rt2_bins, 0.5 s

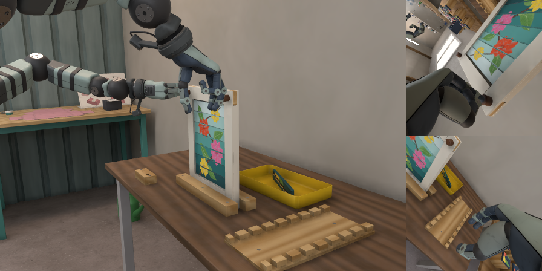R 498 -320 335, 1 0 -100, 100 0 1, 40, tips 13 13 104, 20 65 106, 5 66 105, -8 34 55. L 668 115 321, 100 -1 -1, 1 100 1, 0, tips 18 -36 68, 15 -36 103, 5 -36 62, -8 -34 55. Base. Camera 175 -912 422, 47 86 -21, 87 -49 -3

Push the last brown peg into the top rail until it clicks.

0 129 128 128 128 128 128 129 128 128 128 128 128 128 128 128 128 128 128 128 119 126 127 128 128 128 255 128 128 128 127 125 129 128 128 128 128 128 128 128 128 128
